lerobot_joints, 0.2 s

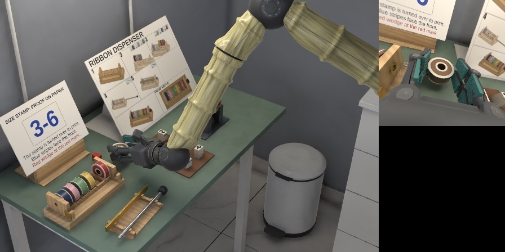R joints 122 20 13 98 41 63 146, 921 -421 69, 70 -62 -35, -66 -75 0, 55. Torso joints 563. Camera 754 986 1153, -2 -81 -58, -100 3 0
{"j1.pos": 122.3, "j2.pos": 19.8, "j3.pos": 12.8, "j4.pos": 98.5, "j5.pos": 40.8, "j6.pos": 62.7, "j7.pos": 146.1, "grip.pos": 49, "t1.pos": 563.5}

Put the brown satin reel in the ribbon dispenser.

{"j1.pos": 129.2, "j2.pos": 21.8, "j3.pos": 12.3, "j4.pos": 100.1, "j5.pos": 44.5, "j6.pos": 53.0, "j7.pos": 137.7, "grip.pos": 46, "t1.pos": 562.5}
